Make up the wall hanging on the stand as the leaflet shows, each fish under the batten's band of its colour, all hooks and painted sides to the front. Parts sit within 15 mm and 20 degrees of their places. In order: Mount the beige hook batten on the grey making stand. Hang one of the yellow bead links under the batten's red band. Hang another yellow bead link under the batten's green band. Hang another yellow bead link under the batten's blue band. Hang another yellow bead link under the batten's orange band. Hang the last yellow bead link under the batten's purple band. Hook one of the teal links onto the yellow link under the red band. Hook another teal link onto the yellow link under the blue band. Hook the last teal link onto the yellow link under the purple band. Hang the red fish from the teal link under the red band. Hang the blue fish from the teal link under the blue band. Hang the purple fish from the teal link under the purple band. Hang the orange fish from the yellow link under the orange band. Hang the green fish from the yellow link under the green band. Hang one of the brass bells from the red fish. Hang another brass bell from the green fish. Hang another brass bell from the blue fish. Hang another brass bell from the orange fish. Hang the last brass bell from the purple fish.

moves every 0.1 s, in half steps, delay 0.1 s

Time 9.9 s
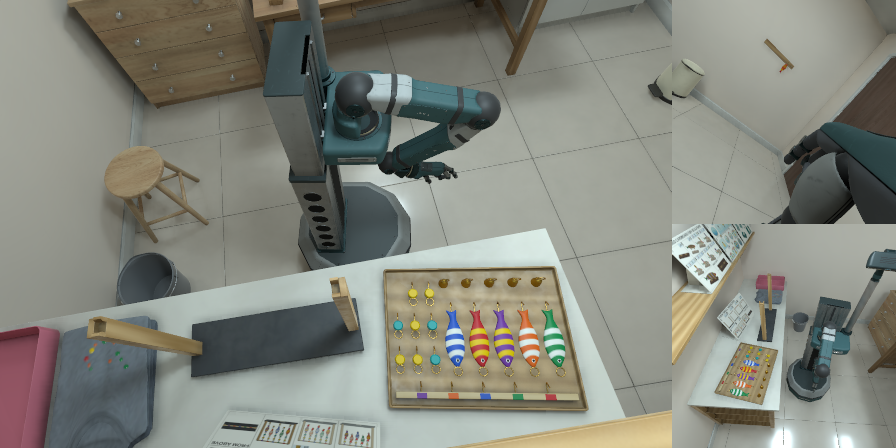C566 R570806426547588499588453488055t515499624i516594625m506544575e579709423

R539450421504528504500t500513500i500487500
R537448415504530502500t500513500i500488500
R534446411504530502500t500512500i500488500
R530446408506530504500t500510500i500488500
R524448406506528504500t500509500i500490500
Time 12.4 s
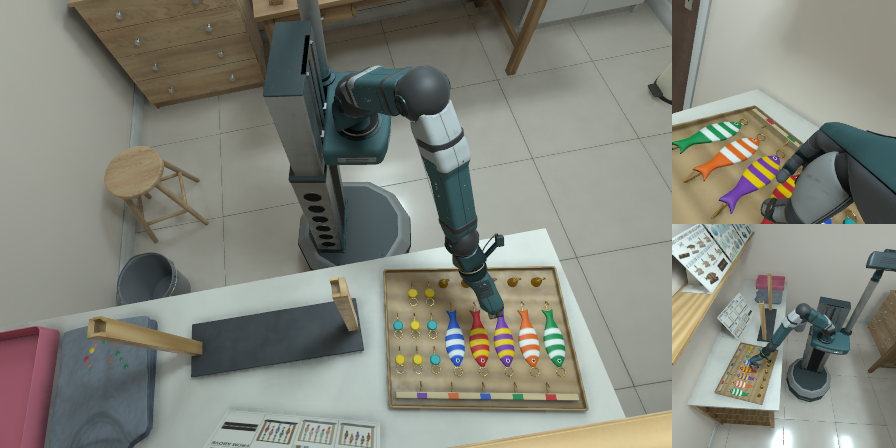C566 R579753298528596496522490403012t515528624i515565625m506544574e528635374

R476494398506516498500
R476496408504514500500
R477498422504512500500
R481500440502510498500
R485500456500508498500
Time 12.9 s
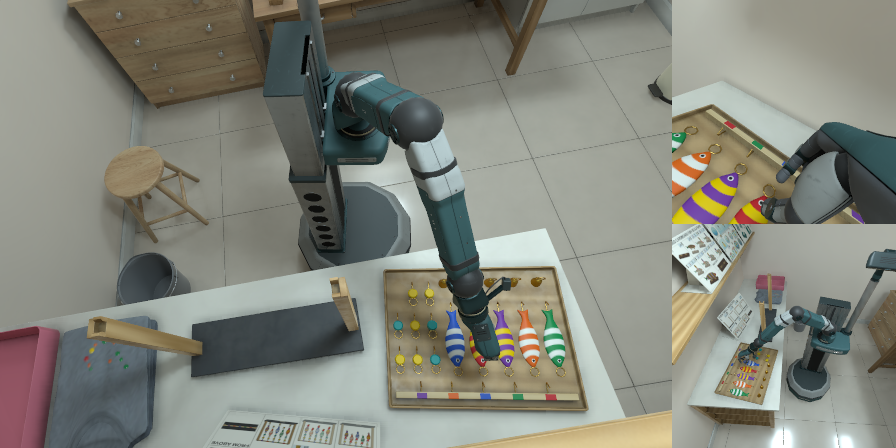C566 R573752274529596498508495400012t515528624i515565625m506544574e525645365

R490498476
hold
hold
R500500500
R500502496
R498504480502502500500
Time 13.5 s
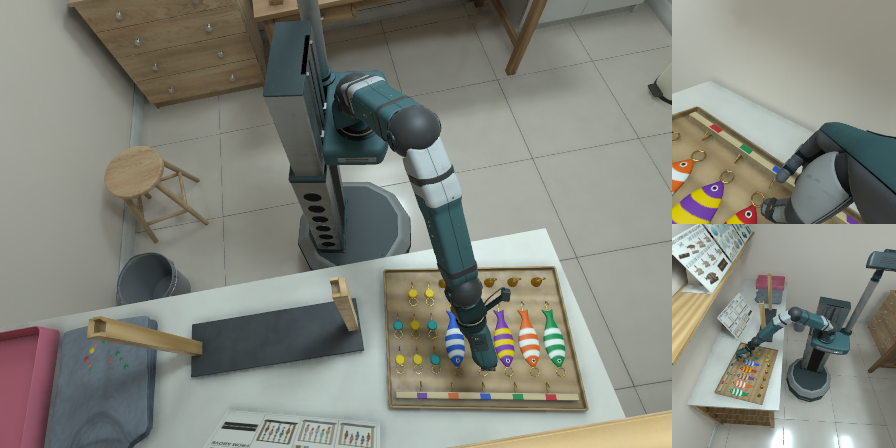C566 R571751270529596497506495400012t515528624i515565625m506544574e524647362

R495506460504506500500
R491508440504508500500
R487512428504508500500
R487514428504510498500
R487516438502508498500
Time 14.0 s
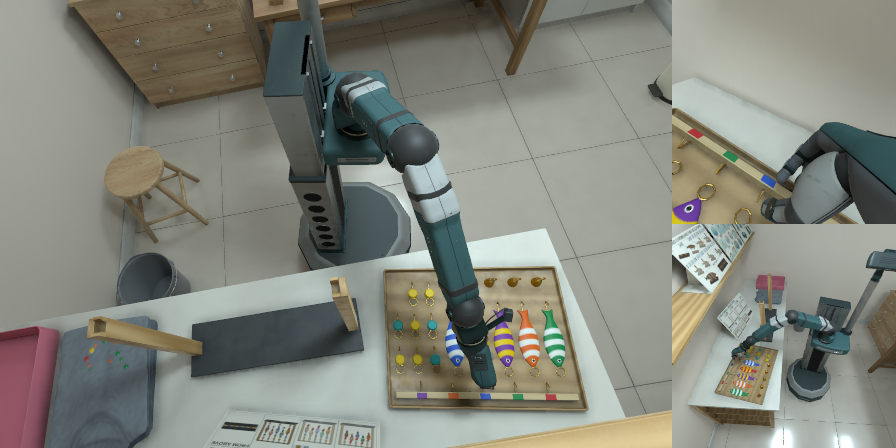C566 R570753258529596499501498400012t515528624i515565625m506544574e524657357

R491522458502506500500
R492524476
R496516490
hold
hold
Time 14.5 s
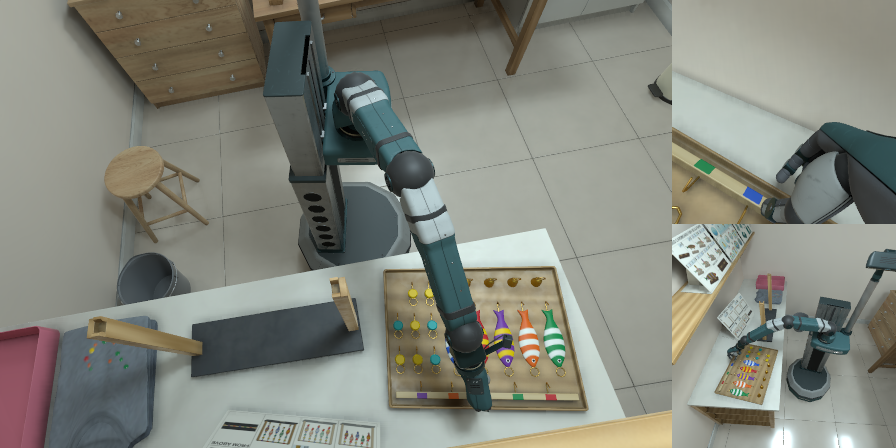C566 R567759248529596500497501400012t515528624i515565625m506544574e523669351

R504520496498500498500
R508542490
R508554492
R504550496
R500538500
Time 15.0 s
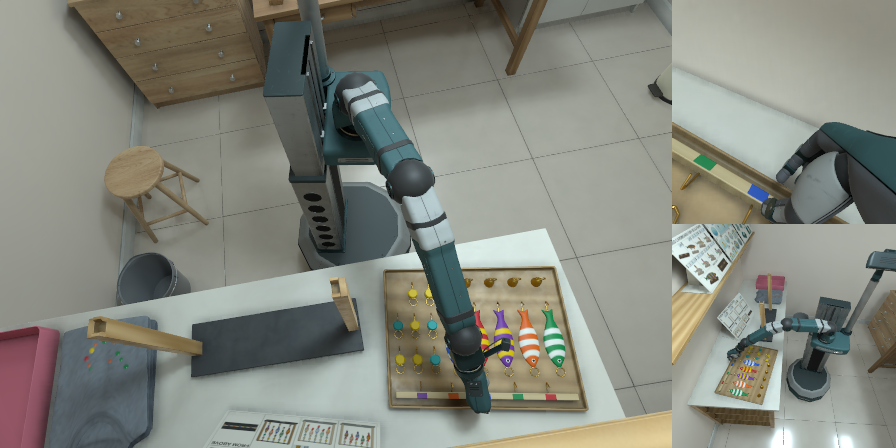C566 R569766247530595499497500400012t515528624i515565625m506544574e524675350

R500526500
R500518500
R500516500
R500512500
R500510502
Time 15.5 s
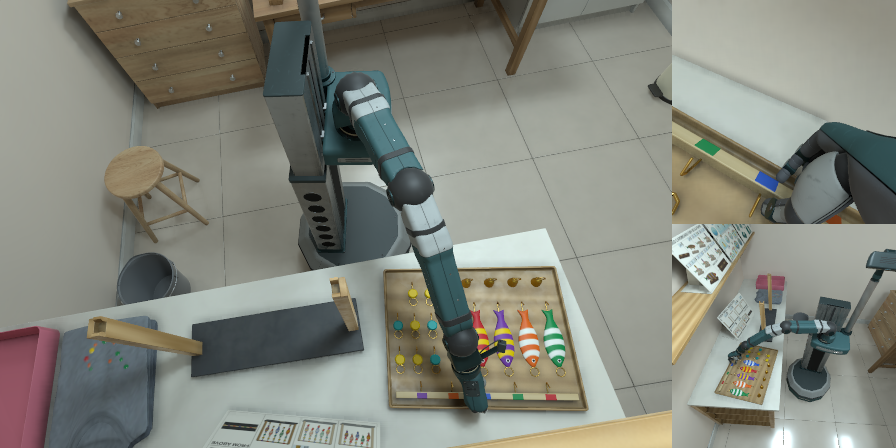C566 R569773247530595499497500400012t515528624i515565625m506544574e524681349

R500508502
hold
R500500500
hold
Rt500505500i500496500
hold
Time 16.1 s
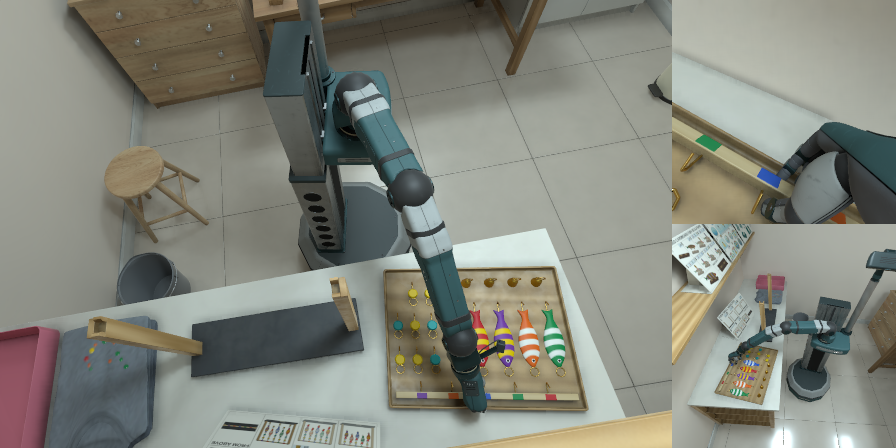C566 R569775247530595499497500400012t515528624i515566625m506544574e524682349

Rt500505500i500496500
Rt500504500i500496500
Rt500504500i500498500
Rt501505498i501495498
Rt502517493i503482493m500500497
Rt504528487i506471487
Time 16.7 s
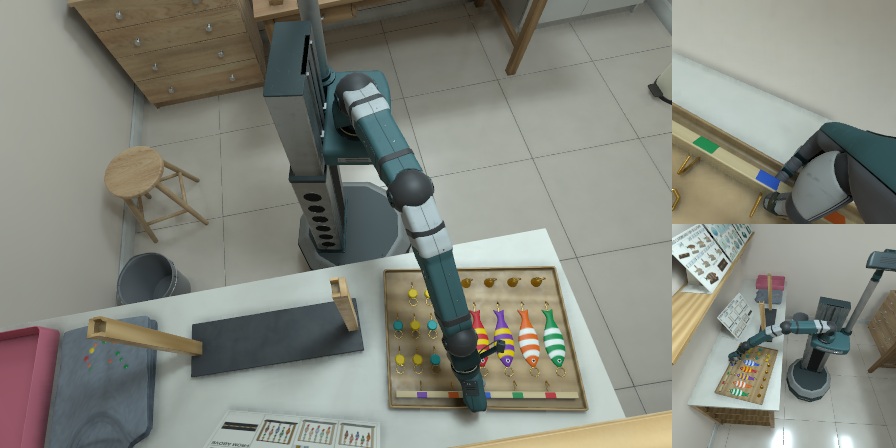C566 R569775247530595499497500400003t515534624i516561625m506544574e524682349

Rt504531485i506469485m500500497
Rm500500497
Rm500500497
Rm500500497
Ri506469484m500500497
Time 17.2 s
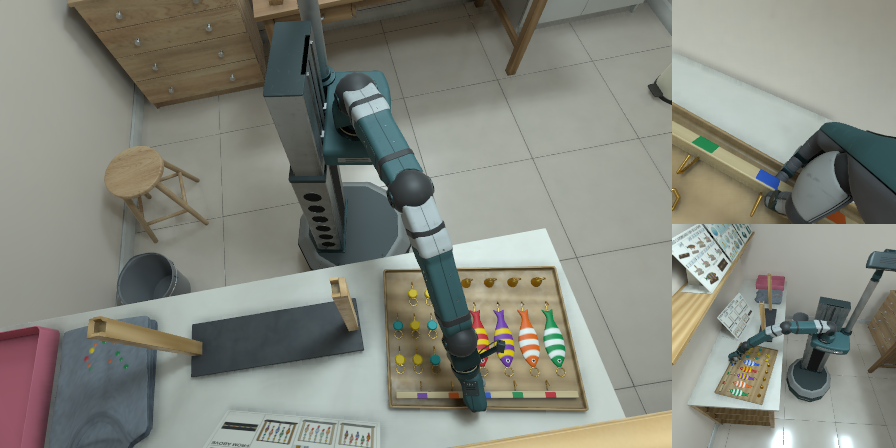C566 R569775247530595499497500400001t515536623i516560625m507544569e524682349

R500498500
R500488500m500500497
R500476500
R500456500m500500497
R500436500
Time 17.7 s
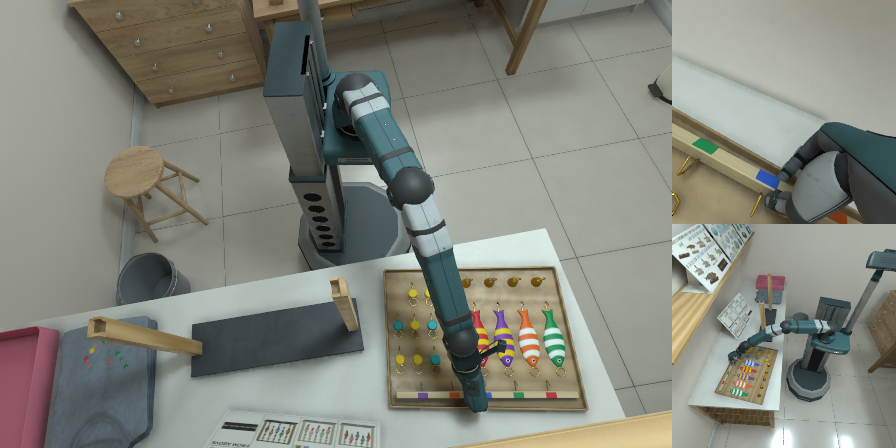C566 R569772247530595499497500400001t515536623i516560625m507544565e524681349

R500416502498500500500
R500400504496498500500
R504390510492496498500
R508388516486496498500
R510388520480494496500
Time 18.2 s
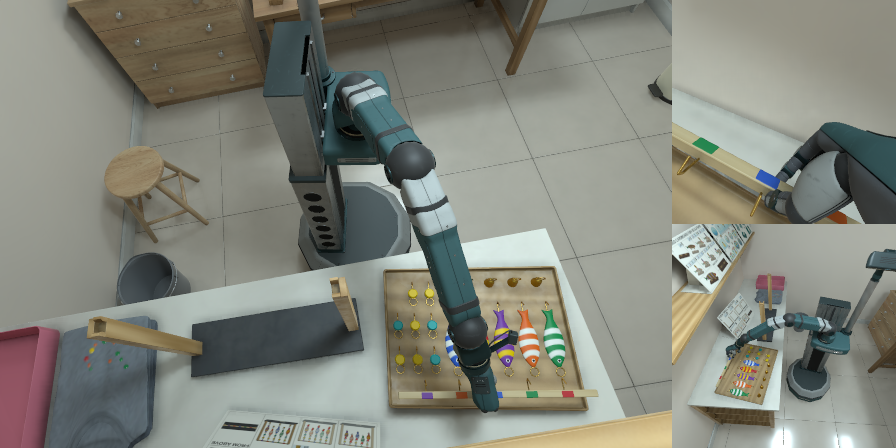C566 R569747248531595494498495400001t515536623i516560625m507544563e523663353

R512390522476492496500
R514390526472492496500
R514392528470492495500
R514392528470492495500
R514394528470492495500
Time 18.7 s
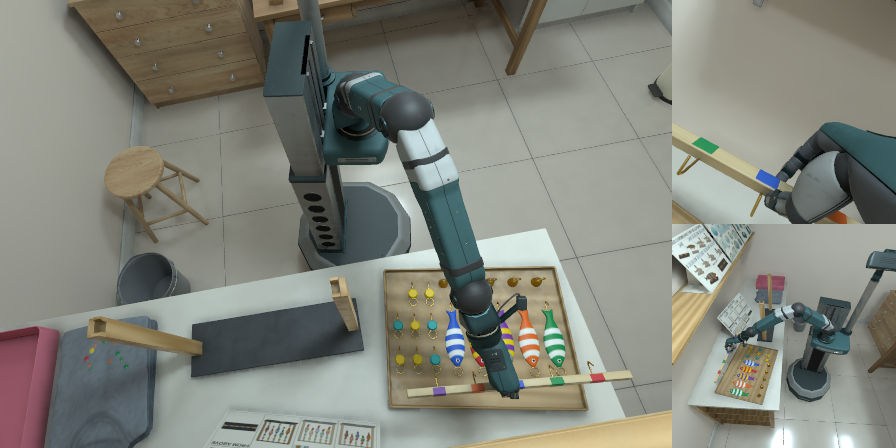C566 R572718253536590473504470405001t515536623i516560625m507544563e520641365

R514394528470492493500
R514394528470494493500
R512394528470494495500
R512394528468494495500
R512394528468494493500
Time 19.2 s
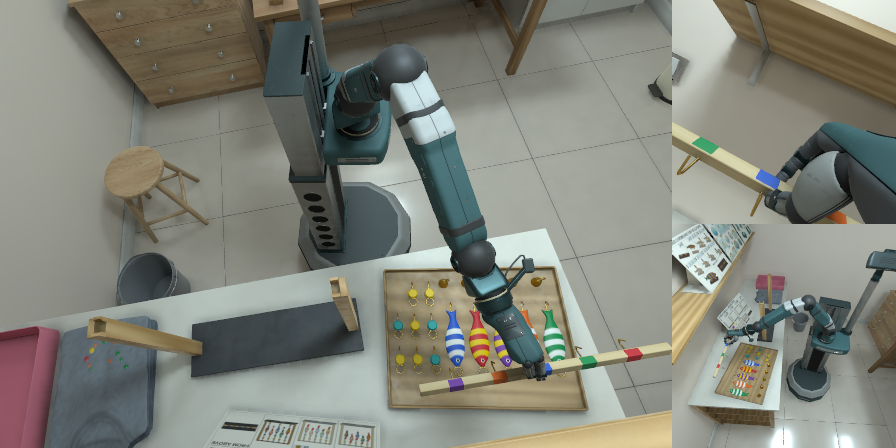C566 R576689260541577452509444417001t515536623i516560625m507544563e517627379

R514394526468494493500
R514394526470496493500
R512396528470496493500
R510396528468496493500
R510400526470496493500
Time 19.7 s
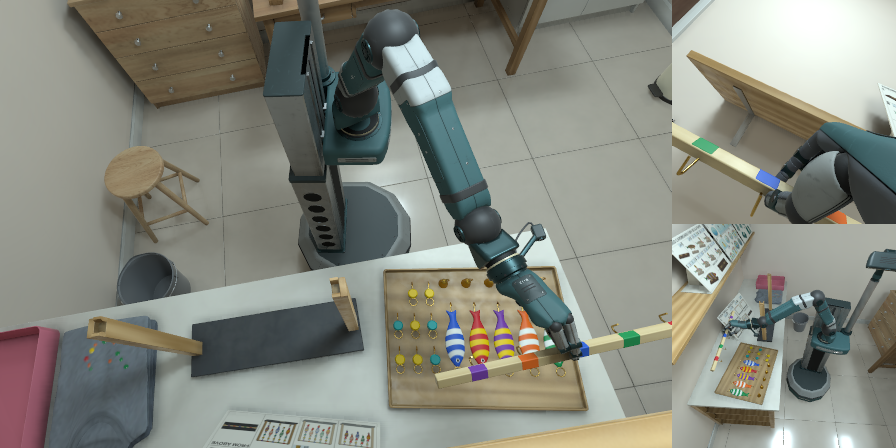C566 R579663266547561436509424435001t515536623i516560625m507544563e514619390

R510412522474498494500
R508422518476498496500
R506438516480498496500
R504454512486500496500
R504476506492500498500
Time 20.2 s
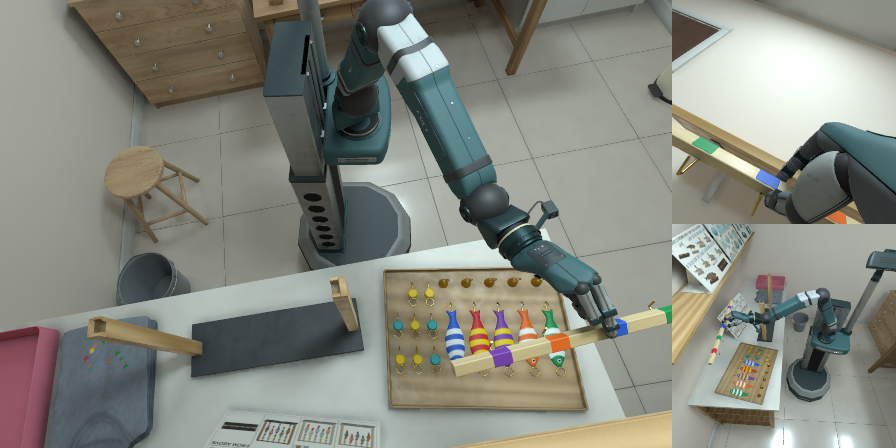C566 R581638271550541424506410456001t515536623i516560625m507544563e512615396

hold
hold
hold
hold
B496500500
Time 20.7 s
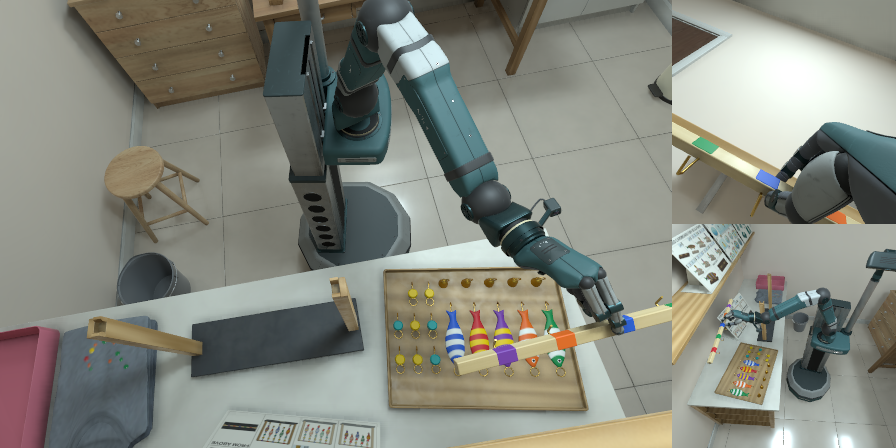C566 R581636271551539423506409458001t515536623i516560625m507544563e512615397

B490500499
R496498500 B482500498
B474500498
B466500497
B459500497
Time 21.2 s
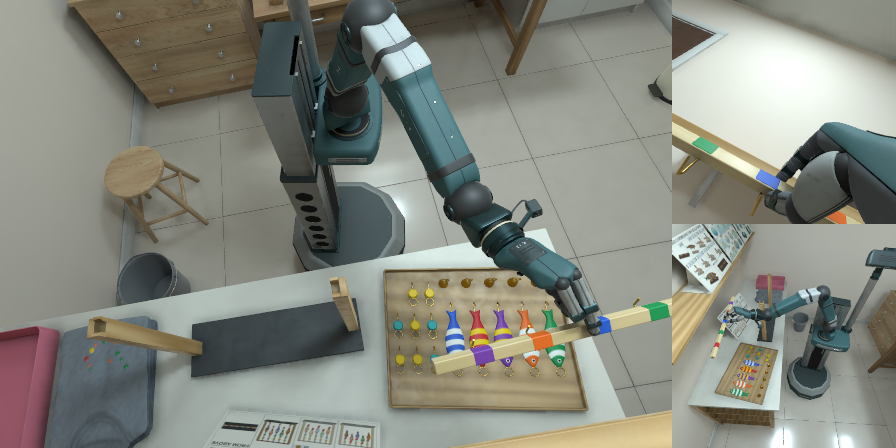C566 R574636271550539423506409458001t515536623i516560625m507544563e505615397

B454500496
B448500496
B442500495
B437500494
B434501493
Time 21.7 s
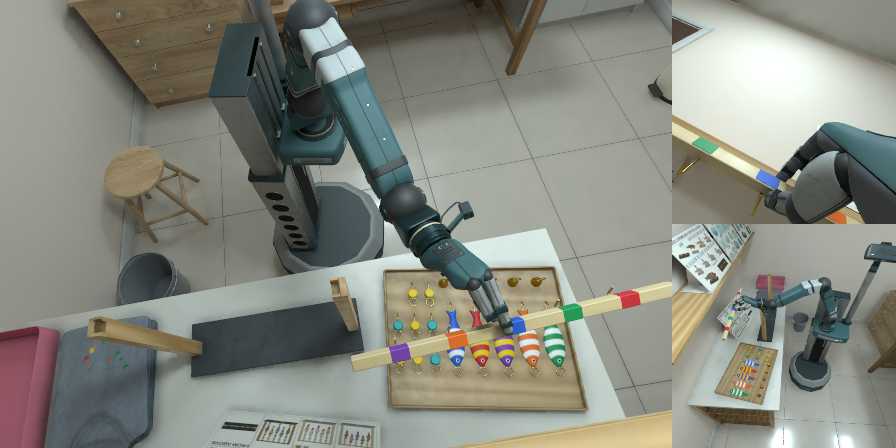C566 R543636271549539422505409458001t515536623i516560625m507544563e479615398

B431501493
B428500495
B428500496
B427500494
B427501493
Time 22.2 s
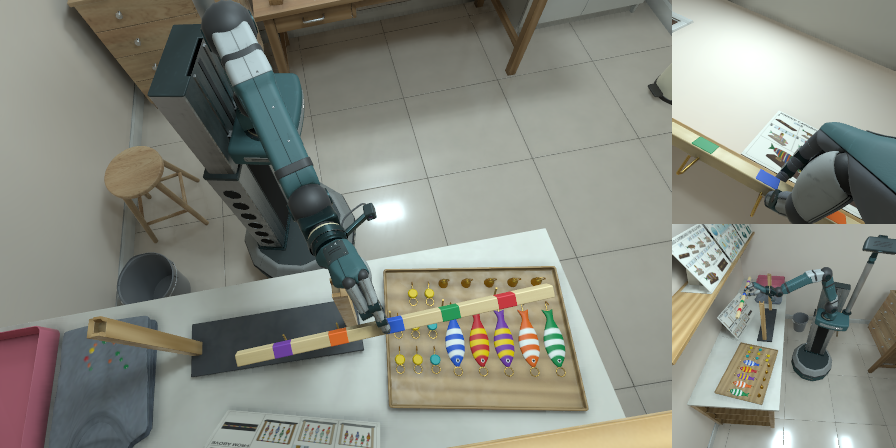C566 R501636272547539421504409458001t515536623i516560625m507544563e441615400

B427501493
B429500495
B433500496
B436500495
B440500494
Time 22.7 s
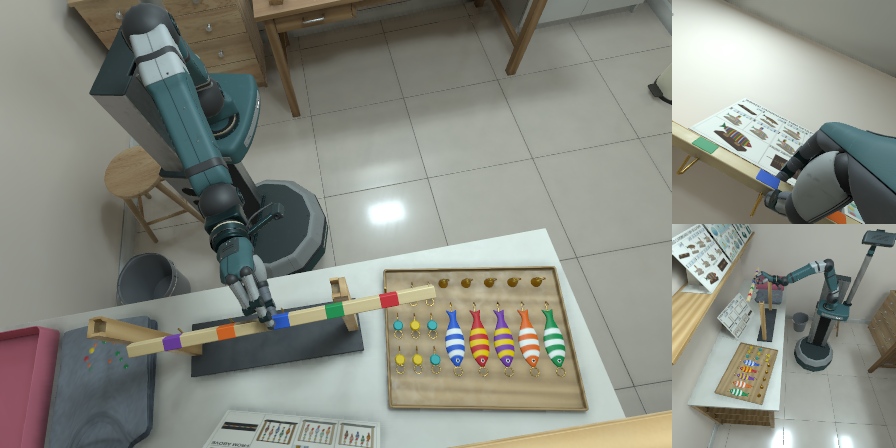C566 R461636274546539420503409458001t515536623i516560625m507544563e403615403

B445500495
B451500495
B457500496
R502500500 B464500497
B471500497
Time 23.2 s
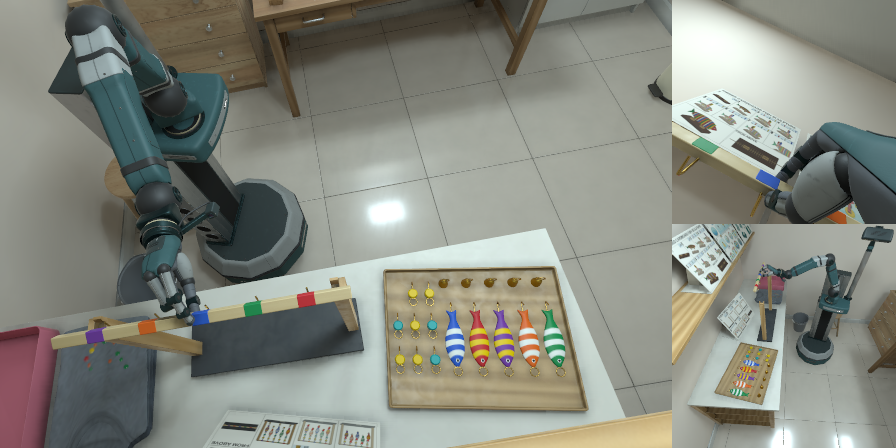C566 R431636276544539419503409458001t515536623i516560625m507544563e374615406

B478500498
B485500498
hold
hold
hold
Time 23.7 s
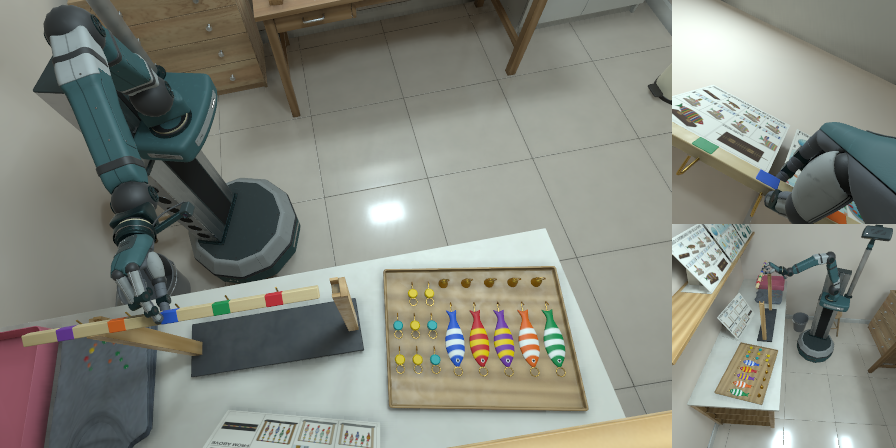C566 R421636276544539419502409458001t515536623i516560625m507544563e363615407

hold
hold
R502510506492500498500
R506524512484500498500
R508538518476500496500
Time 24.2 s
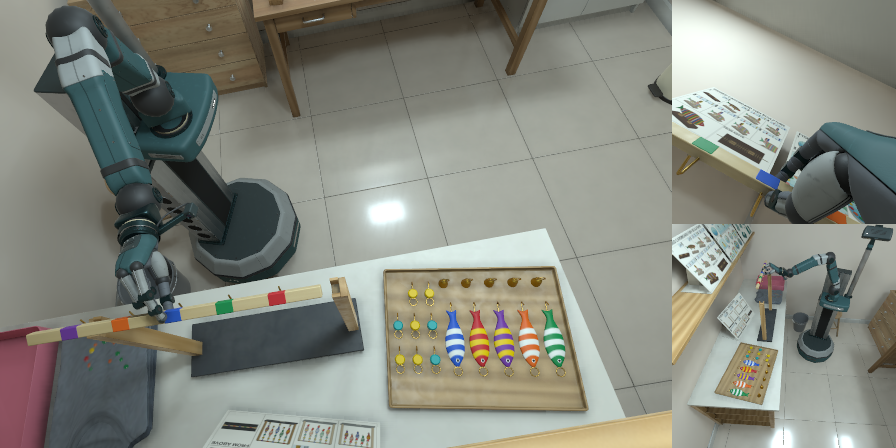C566 R422638277544536418502408461001t515536623i516560625m507544563e364615407

R508546522470500495500
R510550524466500493500
R512552524464500493500
R510550520468500493500
R508544518474500494500
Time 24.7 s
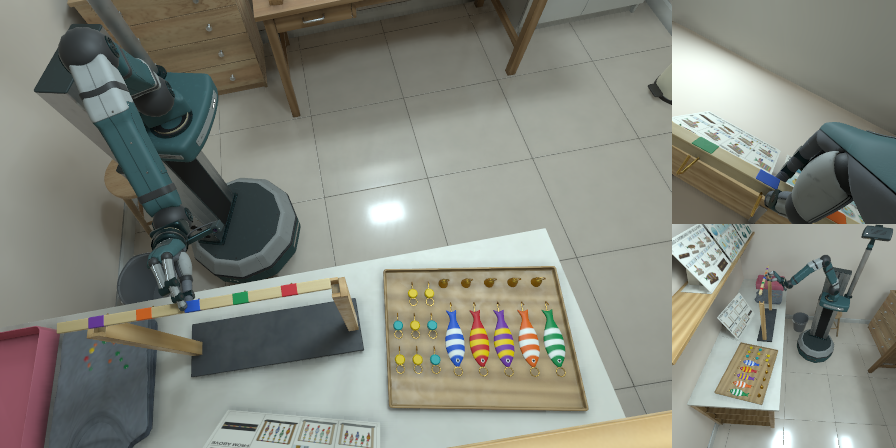C566 R425649283545509411498401488001t515536623i516560625m507544563e369620399

R506540514480500494500
R504536510486500496500
R502522504
R500506500498500500500
hold
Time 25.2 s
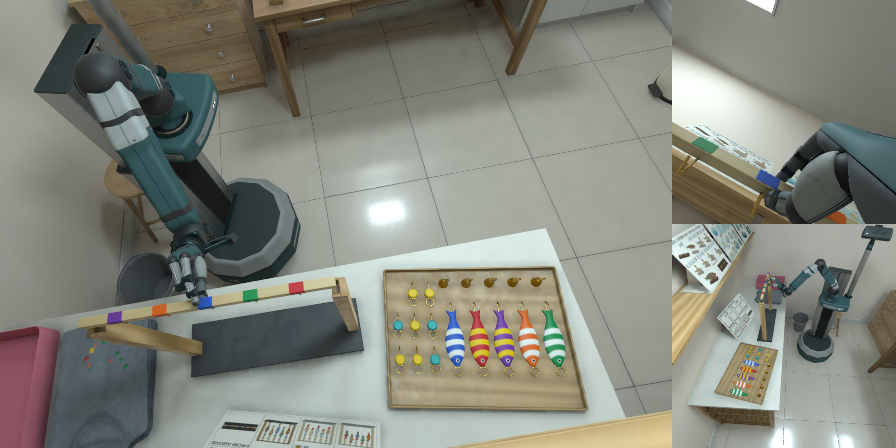C566 R425657285544497410495400501001t515536623i516560625m507544563e373627390

hold
Rt504527489i506471486m500501499
R502500502t503520492i504477490
Rt502516494i503481492
Rt502514495i502484494
Rt502512496i501486495
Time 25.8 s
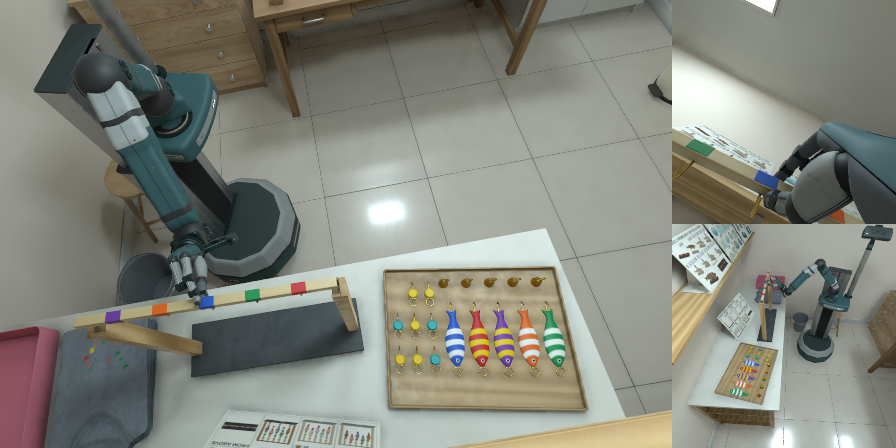C566 R426657285544496410495400501003t515535624i518560625m507545563e373628390

Rt502511497i502489496
Rt501510497i501490496
Rt502509498i501491497
hold
R498498498i501492498
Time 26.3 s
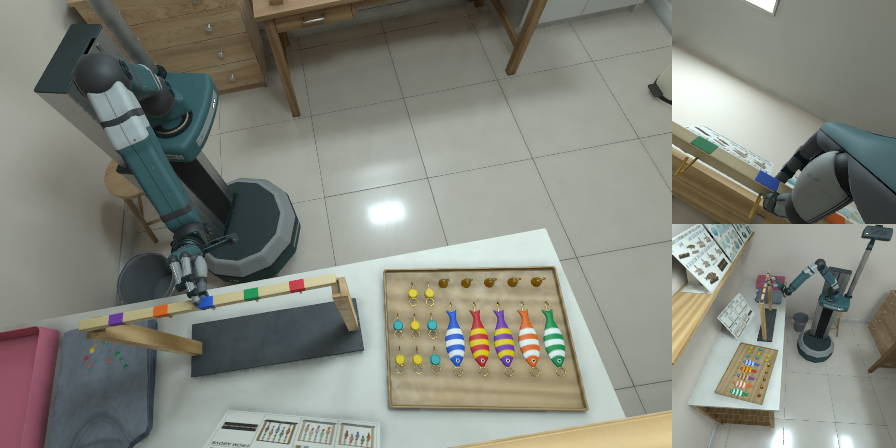C566 R426657285544497410495400501004t515533624i516559624m507545562e373628390

Ri501493498
Rt501509497
hold
hold
hold
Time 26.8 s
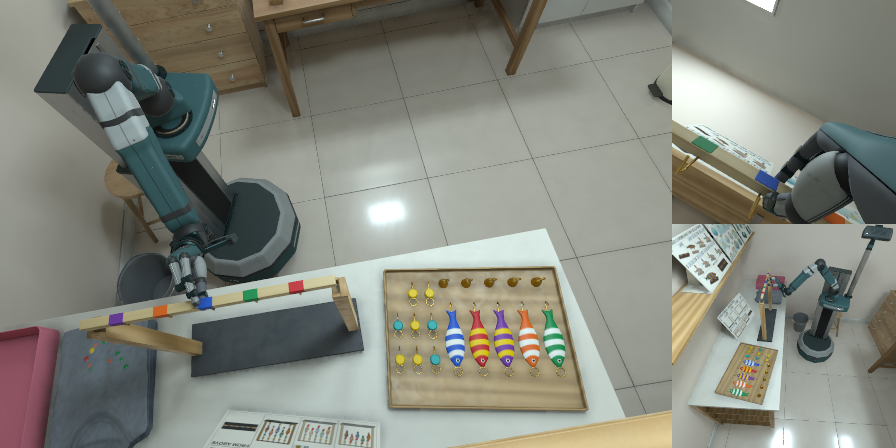C566 R425656285544497410495400501004t516533624i516560625m507545562e373628390

hold
hold
hold
hold
hold
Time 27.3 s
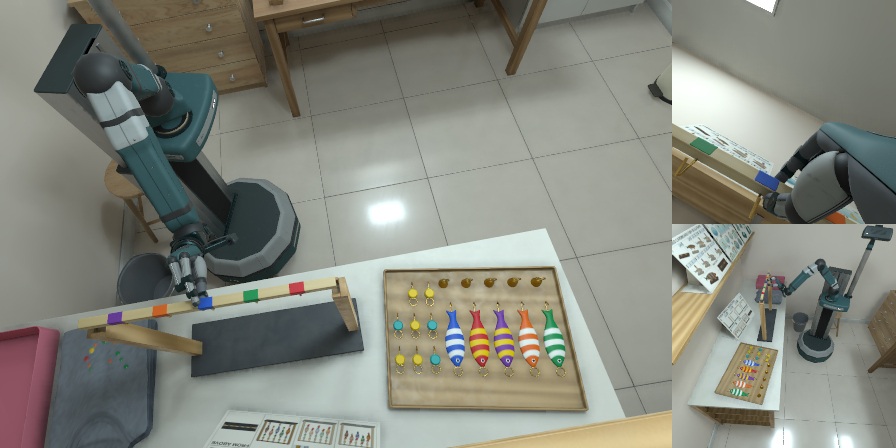C566 R425657285544497410495400501004t516533624i516560625m507545562e373628390

R498496506496502502500
R498494510494506504500
R498498510494506506500
R500504506
R500510502
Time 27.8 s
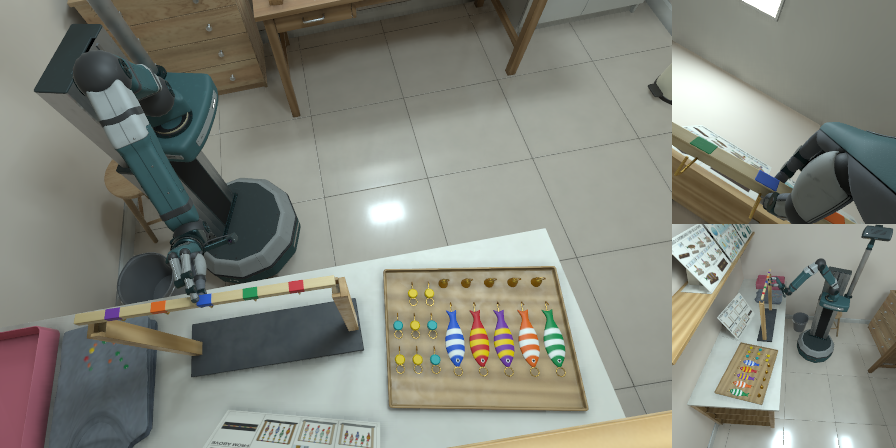C566 R425656287542495409498400505004t516533624i516560625m507545562e373627391

R500514500
R500516500
R500516500
R502514498
R504514496
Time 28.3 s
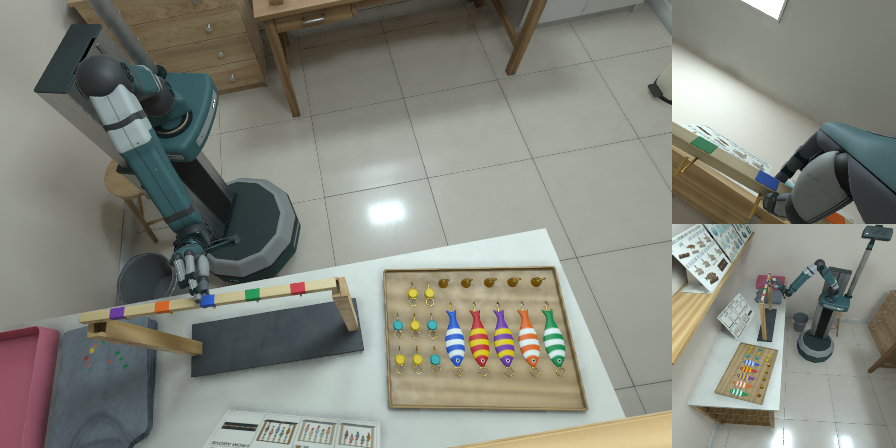C566 R425659287541495409498400505004t516533624i516560625m507545562e374629389

R506508494
R506504490
R504506492500498498500
R502512498500498496500
R500514500500496496500
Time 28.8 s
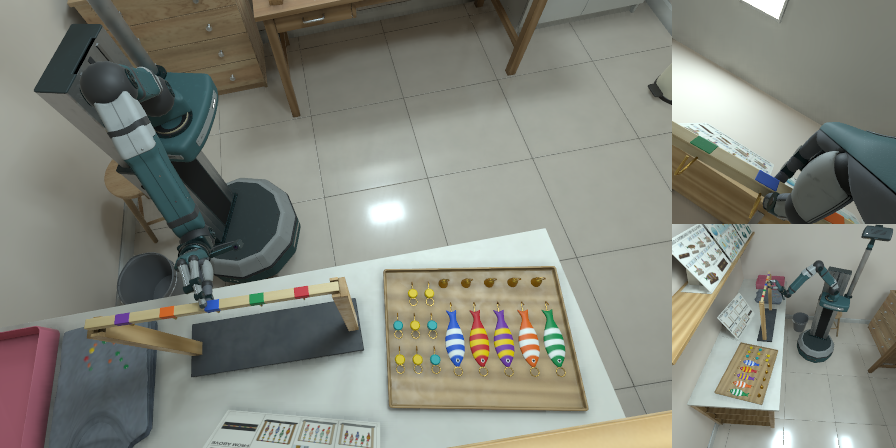C566 R426662285542494409498400505004t516533624i516560625m507545562e375631387

R498512500500496496500
R498512500500496496500
R496514500500498496500
R496508500500498498500
hold
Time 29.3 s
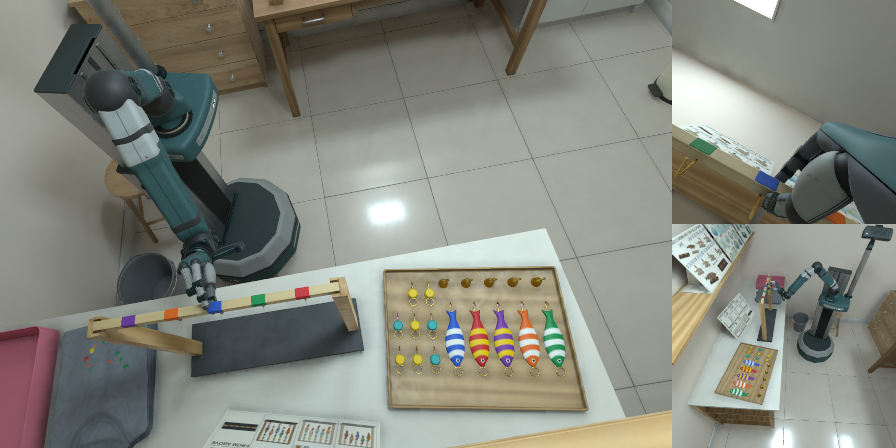C566 R426665285544493410494400505004t515533624i516560625m507545562e376633384

R500500502
hold
Rt501506498i500494498
Rt500502500i500498500
Rt500499500i500501500
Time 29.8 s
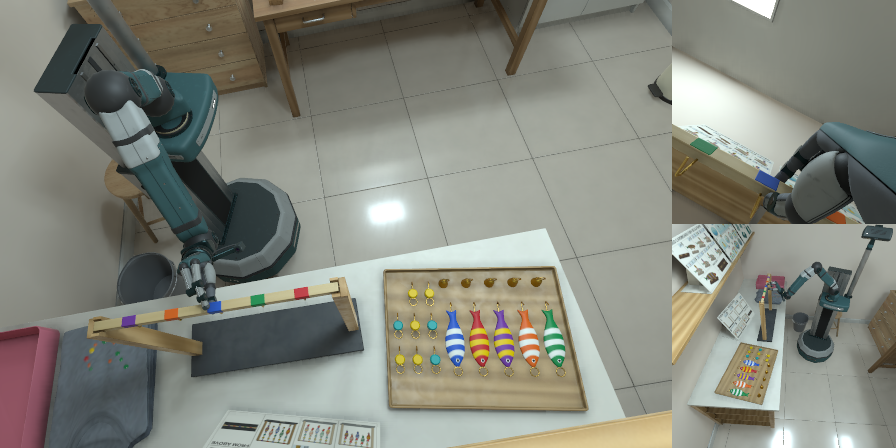C566 R426666285544493411493400505004t515534624i516560625m507545562e376633384

Rt500497500i500503500
Rt500495500i500505500
Rt500491500i500509500m500499505
Ri500507500m500499504
Rm500498508
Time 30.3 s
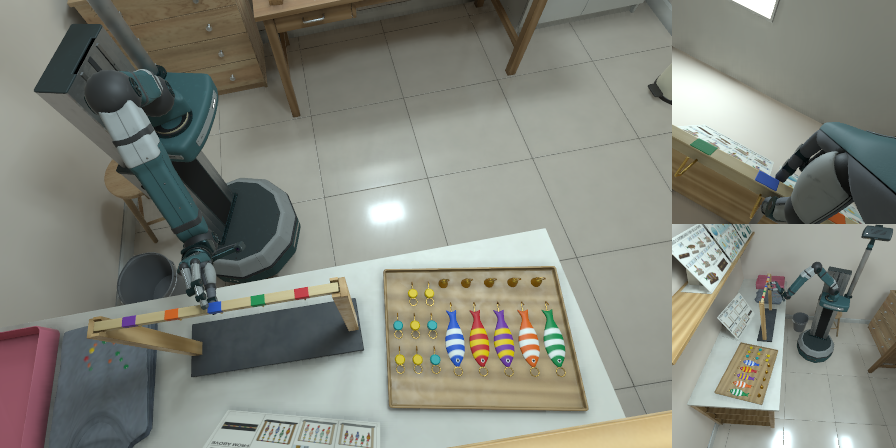C566 R426666285544493411493400505013t515528624i516566625m507545564e376633384

Rm500499507
Rm499500506
hold
hold
Rm500500501
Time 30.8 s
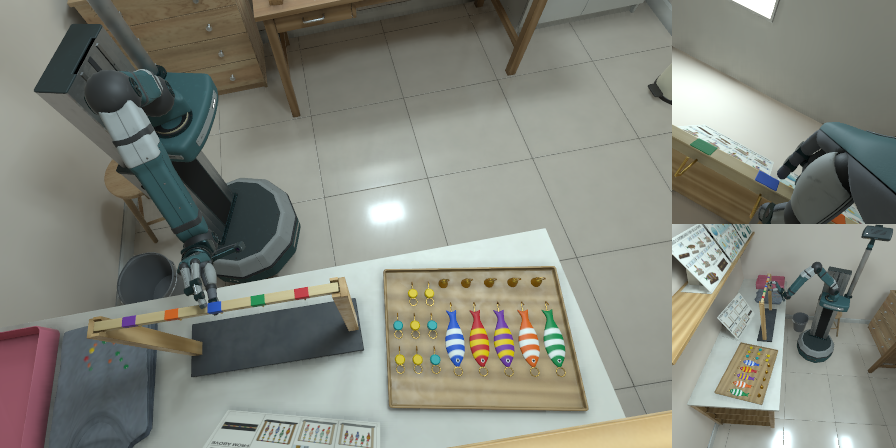C566 R426666285544493411493400505019t515523624i516570625m506543573e376633384

Ri499500500
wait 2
R496500508
R490502520
R481502534
R477502542500500500500
R479502540
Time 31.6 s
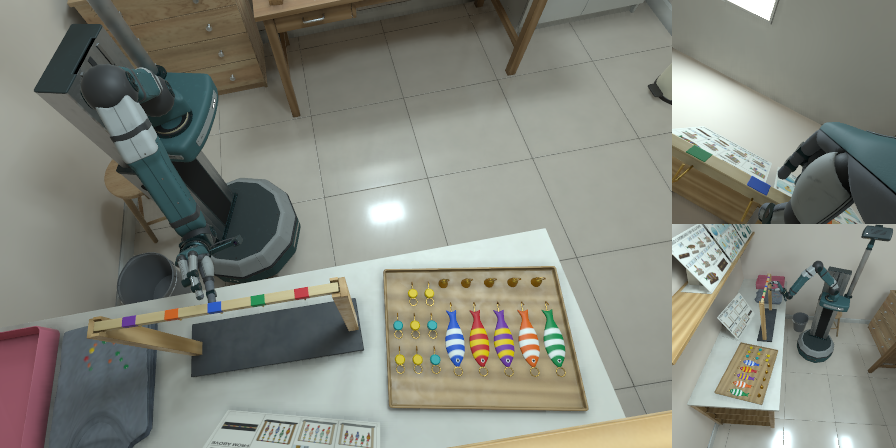C566 R423666290544493411493400504019t515523624i515571625m506543574e375631386

R481502534
R490502520
hold
hold
hold
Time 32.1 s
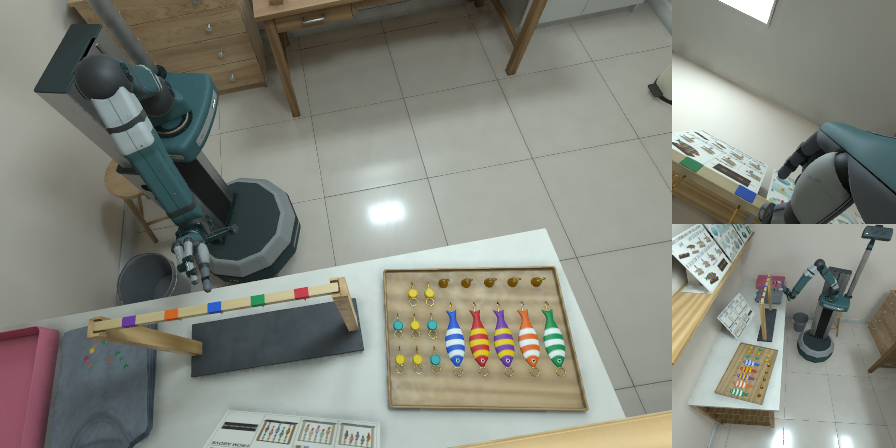C566 R420667296544493411493400504019t515523624i515571625m506543574e374628389

hold
Rt500497501i500505501
Rt500486502i500516502
Rt500475501i500525500
Rt500473499i500525498
Rt500478497i500519497
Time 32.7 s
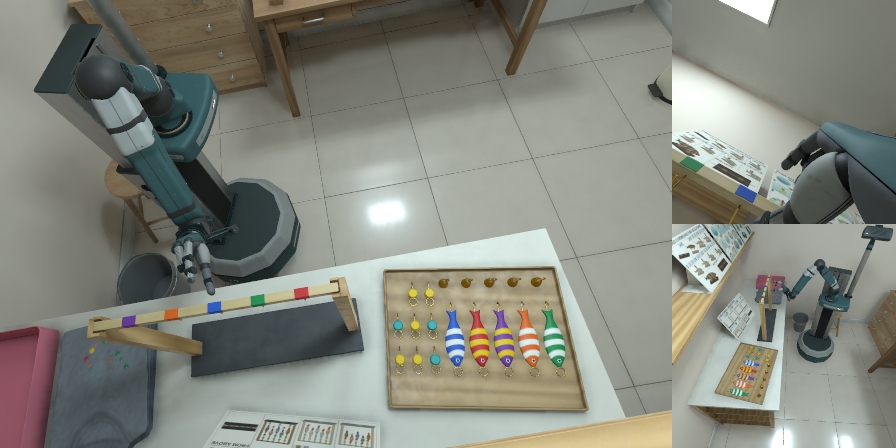C566 R420667296544493411493400505048t515504626i515592627m506543574e374628389

hold
hold
hold
R516506514504496502500t500505501i500493501
R535516531508492504500t500515501i500487501
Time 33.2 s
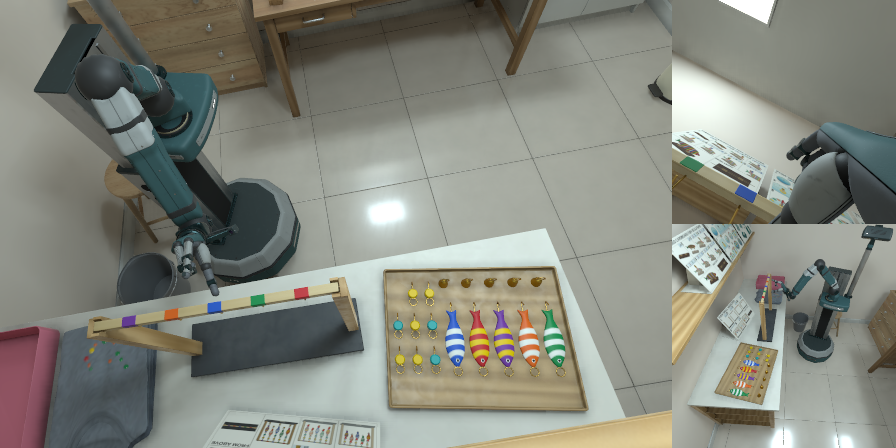C566 R421667296544493411493400504070t515488623i515604624m506543574e374628389

R553524549510488506500t500515500
R565528561512484508500t500512496i500494498
R571532569516482510500t500510490i500492489
R571534573516482510500t501511484i501488482
R569534577514480510500t501509486i501490484
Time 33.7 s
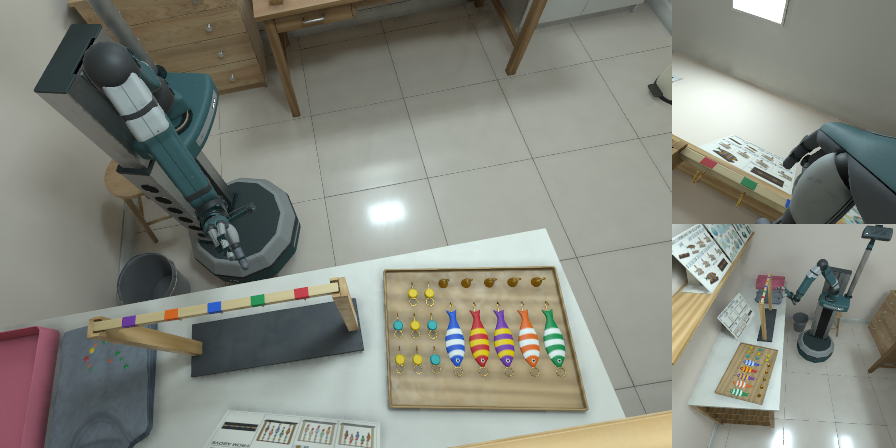C566 R437675311556507417500400492039t515510618i515584620m506543574e378626395

R569536581514480512500t501511492i501491492
R567536585516480512500t500503498i500500501
R563536587514480514500t500510497i501492497m500500498
R559536589514480514500t500501499i501496498m500501500
R556536591514480514500t501508498i502489496m500500498
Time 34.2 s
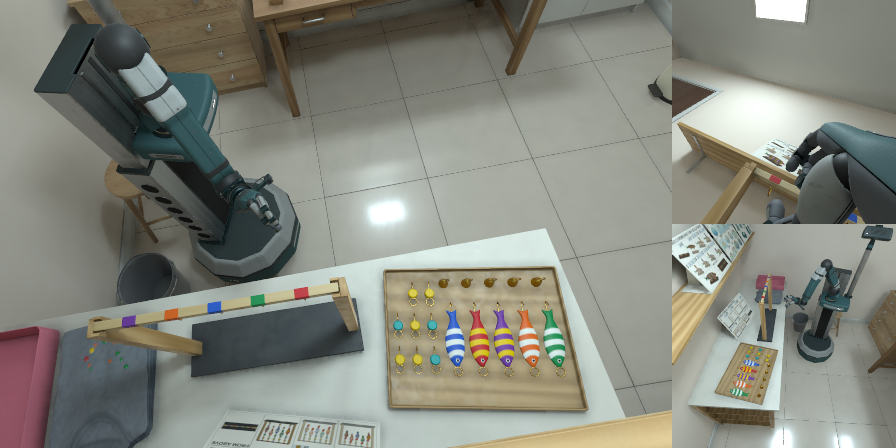C566 R454685332567523430513403480020t516523606i517572607m506543573e383623403

R552536593514480514500t500498501i500499501m500500501
R548538593512480516500t501505499i501494499m500500499
R546536595512480516500t500497501i499505502m500500502
R542536597512478516500
R538538599512478516500
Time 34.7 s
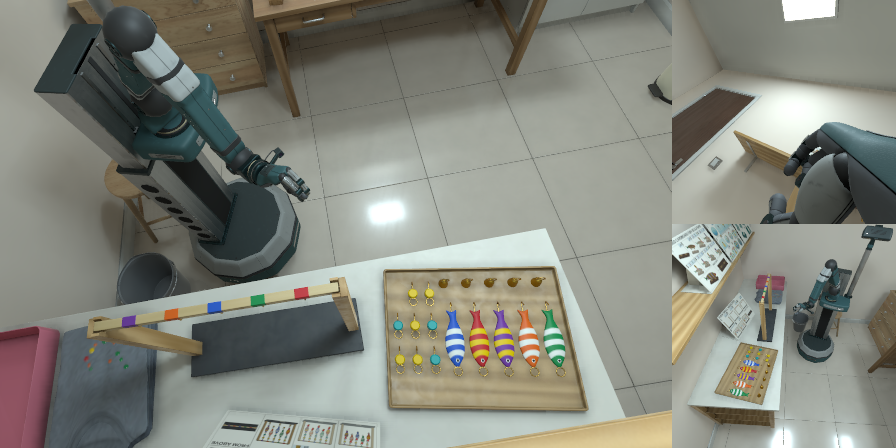C566 R466695354574539445529408474014t517526606i518566606m506543573e387621412

R534538601510478518500
R530538601510478518500
R524538602510478518500
R520540604508478520500
R518540604508478520500
